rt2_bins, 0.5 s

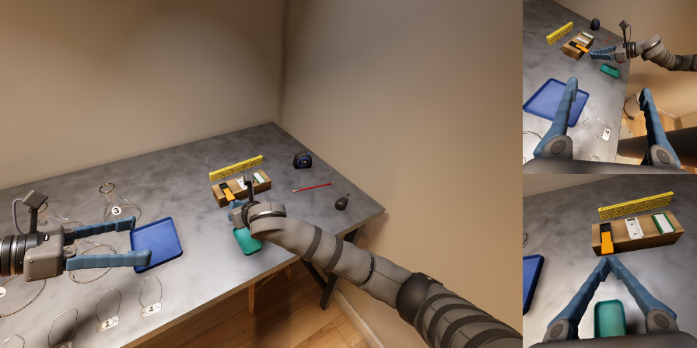R 620 51 44, 74 35 -57, 43 -90 0, 0. L 412 243 175, 44 -78 -44, -80 -57 21, 124. Camera 106 -4 588, 78 -4 -63, -5 -100 0

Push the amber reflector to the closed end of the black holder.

0 140 134 126 128 128 128 255 128 128 128 128 128 128 0
